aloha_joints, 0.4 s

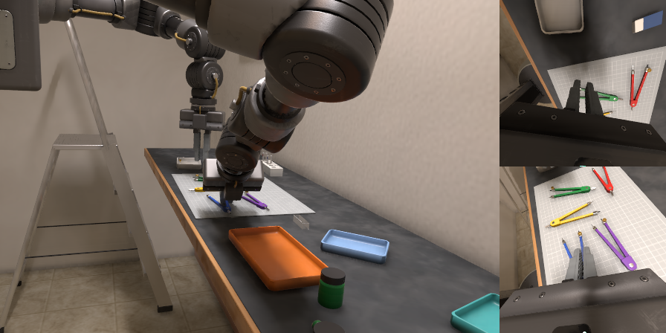R joints 72 41 -111 114 -14 -16 -110, 473 -78 19, 26 70 -67, 94 -34 0, 5. L joints 94 21 -111 98 -70 1 41, 515 159 57, 0 0 -100, 81 -59 0, 11. Torso joints 744. Base. Camera 105 -786 257, 50 84 -21, 87 -50 6
[1.636, 0.358, -1.935, 1.719, -1.220, 0.010, 0.721, 0.10, 1.260, 0.720, -1.930, 1.985, -0.246, -0.283, -1.911, 0.04, 0.744, 0.000, 0.000, 0.000]

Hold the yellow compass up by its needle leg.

[1.637, 0.500, -1.936, 1.724, -1.229, 0.004, 1.377, 0.10, 1.261, 0.719, -1.930, 1.986, -0.247, -0.283, -1.910, 0.00, 0.743, 0.000, 0.000, 0.000]
